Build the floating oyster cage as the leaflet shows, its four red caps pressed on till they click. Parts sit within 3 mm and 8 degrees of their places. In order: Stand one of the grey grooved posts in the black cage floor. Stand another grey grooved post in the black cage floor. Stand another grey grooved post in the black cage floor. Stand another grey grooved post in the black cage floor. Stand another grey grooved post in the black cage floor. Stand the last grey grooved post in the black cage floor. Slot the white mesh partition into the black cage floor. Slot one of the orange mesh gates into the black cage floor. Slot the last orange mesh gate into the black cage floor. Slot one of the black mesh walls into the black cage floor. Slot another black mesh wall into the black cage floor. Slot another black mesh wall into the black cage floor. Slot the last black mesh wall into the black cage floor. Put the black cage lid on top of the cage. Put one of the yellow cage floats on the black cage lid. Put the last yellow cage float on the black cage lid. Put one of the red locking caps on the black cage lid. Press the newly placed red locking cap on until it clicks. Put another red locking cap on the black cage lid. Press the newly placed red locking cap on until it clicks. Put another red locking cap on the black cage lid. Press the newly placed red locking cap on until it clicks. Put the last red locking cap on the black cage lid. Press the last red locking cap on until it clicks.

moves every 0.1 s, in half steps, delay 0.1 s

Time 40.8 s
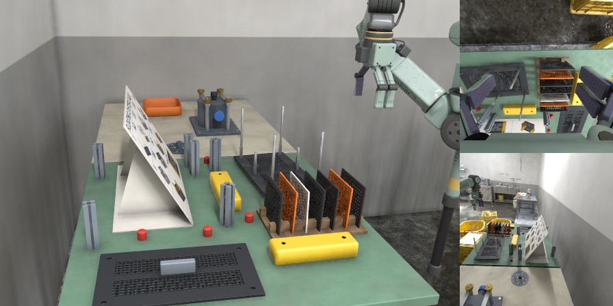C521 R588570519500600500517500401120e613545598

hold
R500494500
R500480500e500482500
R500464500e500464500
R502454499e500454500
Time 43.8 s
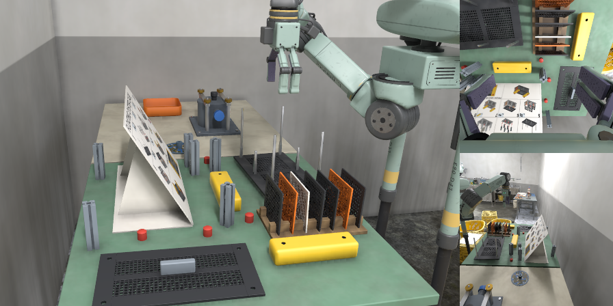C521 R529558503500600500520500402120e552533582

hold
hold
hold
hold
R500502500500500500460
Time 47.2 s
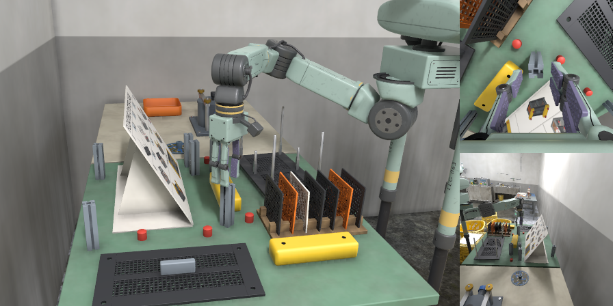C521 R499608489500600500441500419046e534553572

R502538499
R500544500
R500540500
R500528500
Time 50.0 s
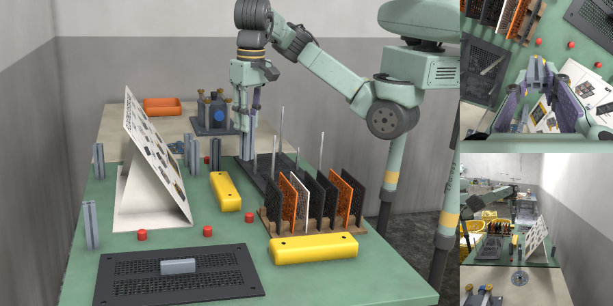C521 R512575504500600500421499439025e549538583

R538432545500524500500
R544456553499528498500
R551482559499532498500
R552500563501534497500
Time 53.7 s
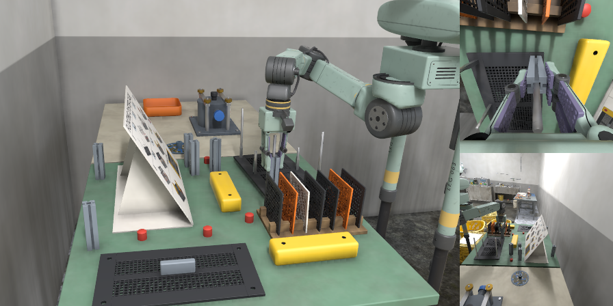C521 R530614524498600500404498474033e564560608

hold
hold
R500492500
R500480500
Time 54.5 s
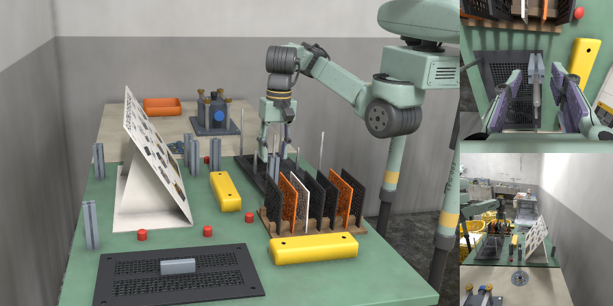C521 R530602524498600500404498474053e565554607

R489418493497506499500
R473442481495516497500
R455470466495524497500
R443490453493532498500
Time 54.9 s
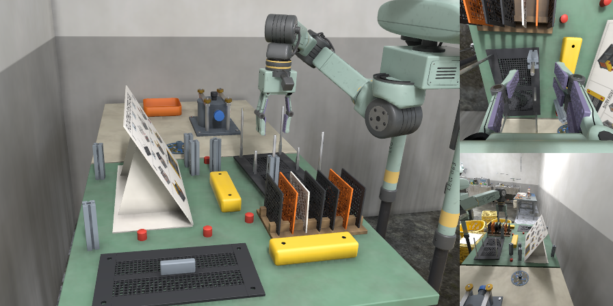C521 R527587522499600497402498481056e563546602

R440502444492536501500e453492458
R440508439492538501500e443514460
R444512438492538501500e447512458
R444514436490538501500e455506458
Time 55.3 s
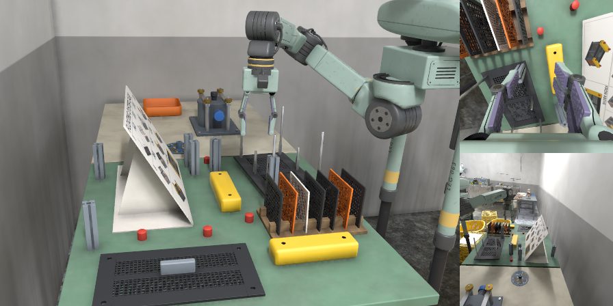C521 R514587510499600493400499507056e552547593

R447512433490538503500e450518457
R446512431490538503500e452520455
R448514431491538505500e459508452
R449512434491538505500e459516452
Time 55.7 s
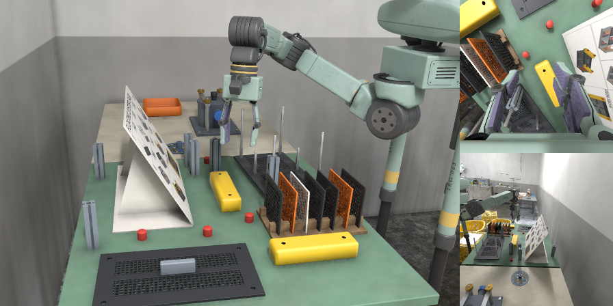C521 R503590496495599487406500534056e542549583

R449510433491538505500e457524451
R446514431491538505500e463516449
R445514434492538507500
R444512438492538509500
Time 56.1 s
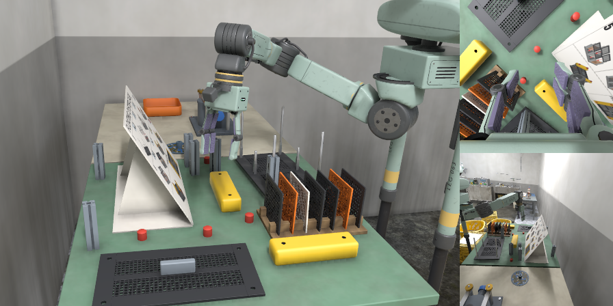C521 R492592482488598484419500558056e534551572

R441510441492536509500
R437510443492536509500
R435512448492538509500
R430512451492538509500
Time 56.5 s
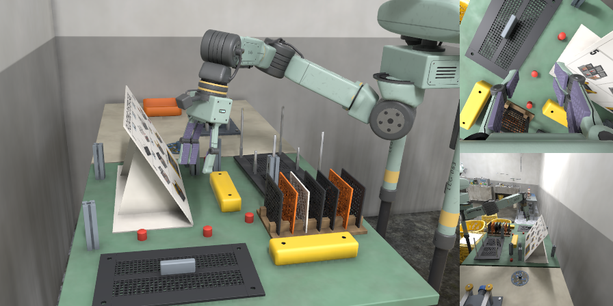C521 R479594470479596484437499578056e530550559

R428512458494538508500
R423510462495538510500
R421510471497538509500
R419512478497538509500
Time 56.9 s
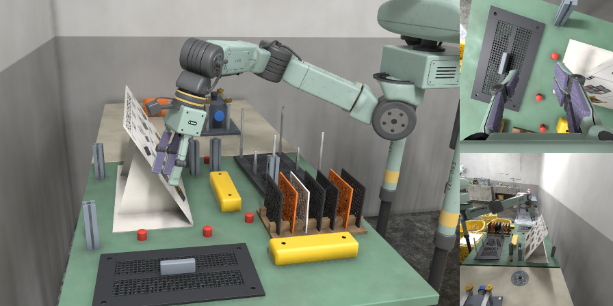C521 R464597462470594487461500592056e526551545

R417512485497538511500
R417512491497536511500
R413510497497538511500
R413512503499538511500
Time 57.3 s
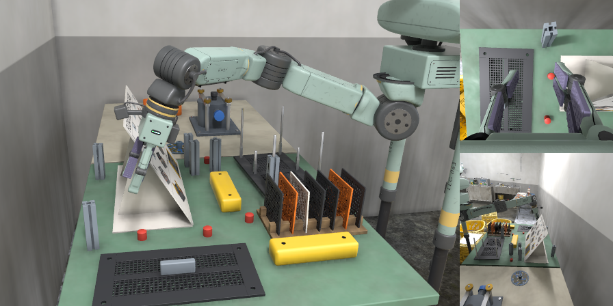C521 R446599459462592495487500599056e525554531

R416514508500536513500
R420514511500536513500
R435518513501530510500
R455524510502520506500
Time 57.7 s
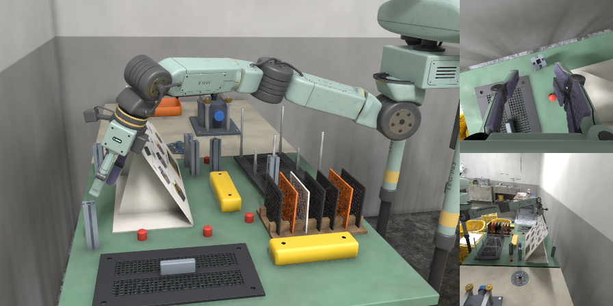C521 R430602460456589505513501599056e525560513

R477524505501510504500
R489512504
hold
hold
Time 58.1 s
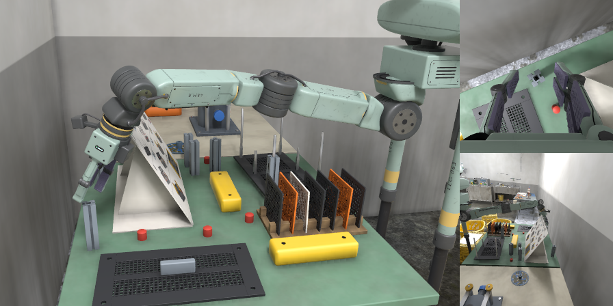C521 R425605462454588509520500598056e526563508

hold
R500510500500496500500
R500524500500494500500
R500546500
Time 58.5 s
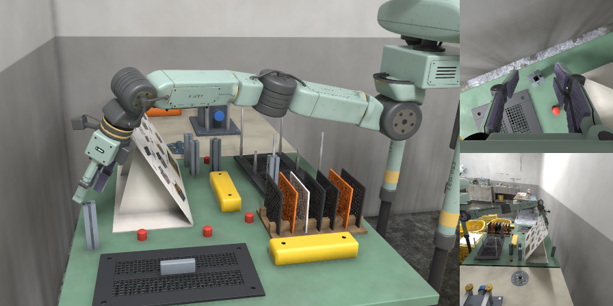C521 R425608461454588508518500598056e525564510

R500560500
R502556499
R500536500
R500516500
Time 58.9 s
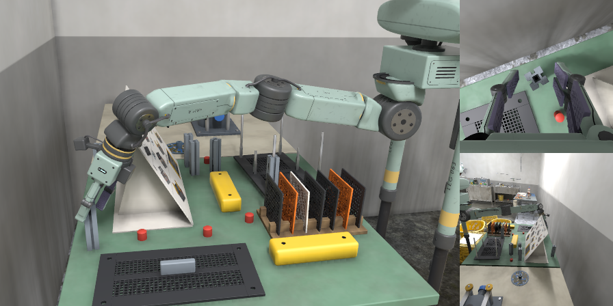C521 R425618461454588508517500599056e524568514

hold
hold
R500500500500498500460
R500500500500500500460
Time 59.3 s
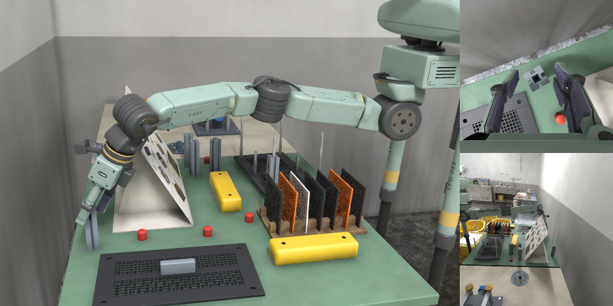C521 R425619461454588508517500599055e524568514

R500498500500500500460
hold
R500500500
hold
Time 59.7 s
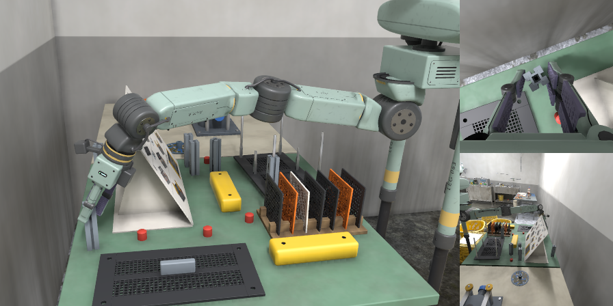C521 R425619461454588508517500599035e524568514

hold
hold
R500498500
R500484500
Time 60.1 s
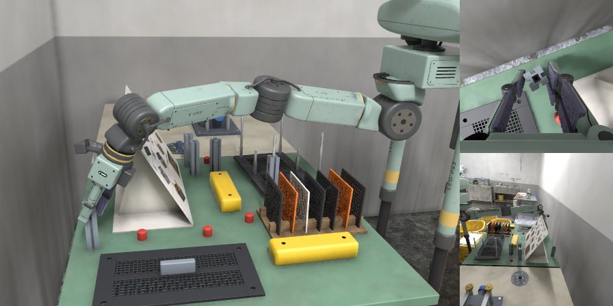C521 R425619461454588508517500599034e524568514

R506468498500498500500
R529458493500492500500
R556456490500484500500
R580456495500476500500
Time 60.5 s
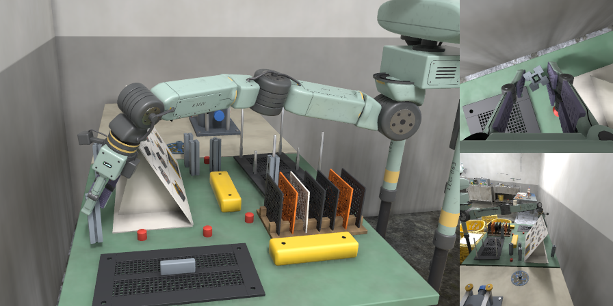C521 R431611460453588505511500599034e523562521

R599454500500472500500
R606454508499470498500
R607454518501470497500e515468598
R599456533501470497500e516488600
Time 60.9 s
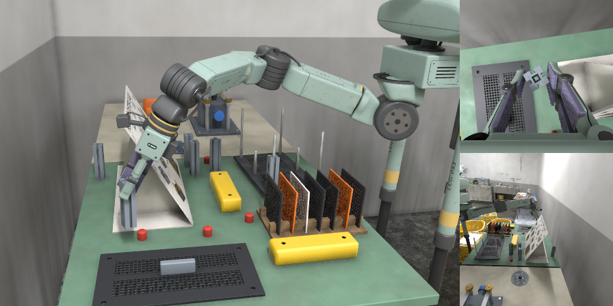C521 R452601461452588495490500599034e526552543

R592456544501470497500e516506602
R587452560499468498500e522510608
R579454569501470497500e529508604
R573464577501470497500e538506603
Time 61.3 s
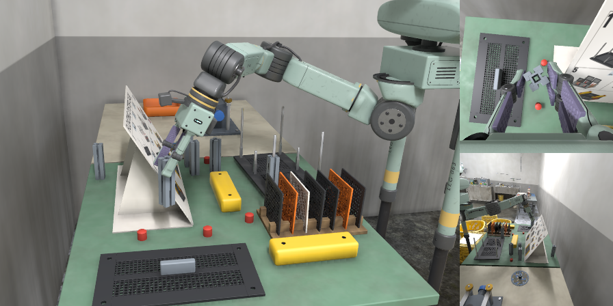C521 R471592472454588485469500595034e531552565

R567476583501468497500e547510605
R561486592499468498500
R557492597499468498500
R554494600501466497500
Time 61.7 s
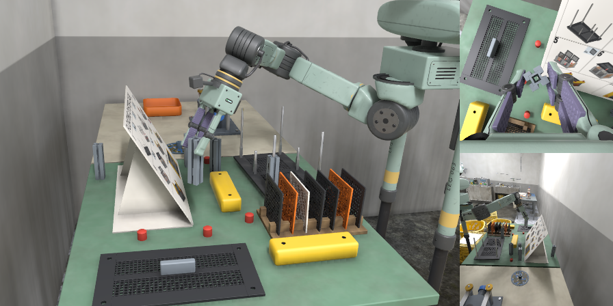C521 R484588491459588475448500586034e542556587

R551494605501466497500e573536596
R547494607501466497500e577538589
R547494605499466498500e578546580
R547494607499466498500e577554570
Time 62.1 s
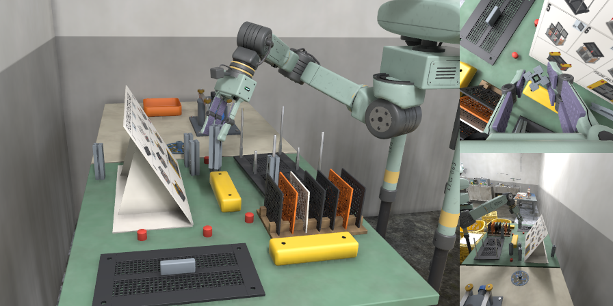C521 R495587512466588467429499571034e558565606

R546494609499466498500
R547494607501466497500
R548494604502468499500
R552494603502466499500
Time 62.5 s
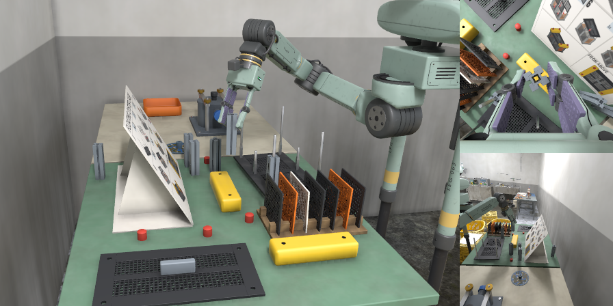C521 R505586534475588460415499552034e573576617

R555496604500466500500
R556498595499468498500
R557502585499470498500e571514523
R547518561501478497500e564504517
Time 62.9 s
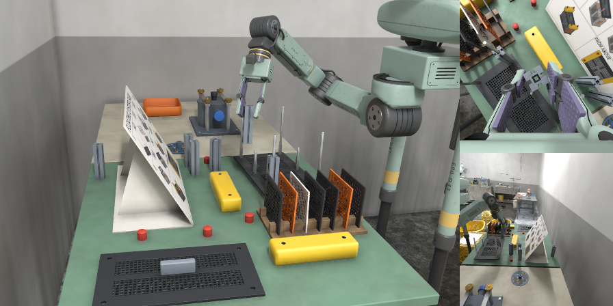C521 R517586553485588455405499531034e588584622

R531534538502486499500e554504512
R514536517e529512505
R504526507e511512501
R501514502e504510501
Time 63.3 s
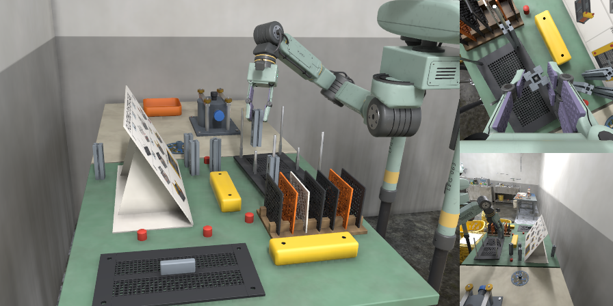C521 R521592558488588455403500525034e595586624

Re504500501
hold
hold
R499506498
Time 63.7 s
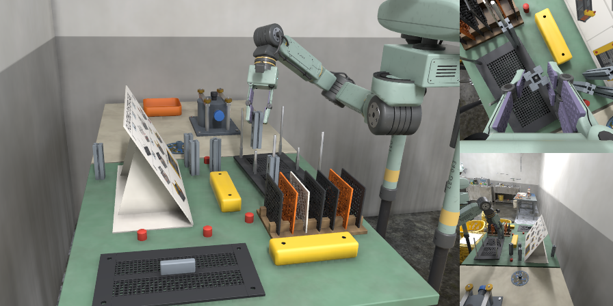C521 R521593559488588455403499525034e596586624

R499510498
R500514500
R500514500
R500514500
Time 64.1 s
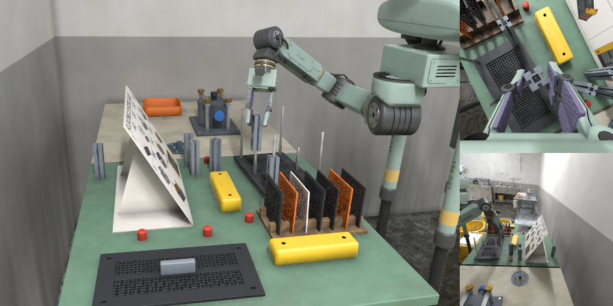C521 R521595558488588455403500525034e596588624

R500520500
R500538500499498498500
R500558500
R500568500
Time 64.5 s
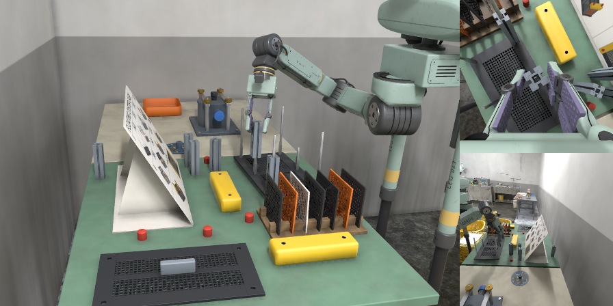C521 R521603558489588454403500524034e597593623

R500566500
R500546500
R498526501
R501510502
